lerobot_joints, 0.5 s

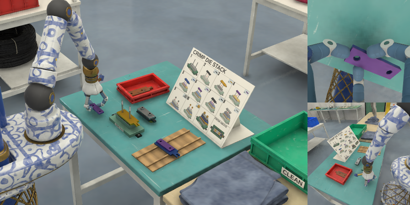R joints -38 35 -10 123 15 23 107, 391 187 26, 0 0 -100, -1 -100 0, 28, tips 0 -22 131, 19 10 131, -19 10 131. Torso joints 548. Base. Camera -522 -1468 1279, 51 66 -55, 80 -60 1
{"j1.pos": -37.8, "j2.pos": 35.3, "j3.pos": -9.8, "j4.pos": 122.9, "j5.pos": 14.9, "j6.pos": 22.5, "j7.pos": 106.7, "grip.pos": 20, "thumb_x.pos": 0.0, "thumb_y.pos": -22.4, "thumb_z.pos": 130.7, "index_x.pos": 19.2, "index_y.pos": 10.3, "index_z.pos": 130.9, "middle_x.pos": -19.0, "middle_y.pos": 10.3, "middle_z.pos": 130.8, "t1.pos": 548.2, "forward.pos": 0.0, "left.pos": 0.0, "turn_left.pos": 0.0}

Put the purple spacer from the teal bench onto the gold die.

{"j1.pos": -39.2, "j2.pos": 28.9, "j3.pos": -12.7, "j4.pos": 123.5, "j5.pos": 12.8, "j6.pos": 28.6, "j7.pos": 107.3, "grip.pos": 9, "thumb_x.pos": 0.0, "thumb_y.pos": -14.6, "thumb_z.pos": 126.6, "index_x.pos": 4.2, "index_y.pos": 4.3, "index_z.pos": 121.9, "middle_x.pos": -4.1, "middle_y.pos": 4.1, "middle_z.pos": 121.8, "t1.pos": 548.3, "forward.pos": 0.0, "left.pos": 0.2, "turn_left.pos": 0.0}
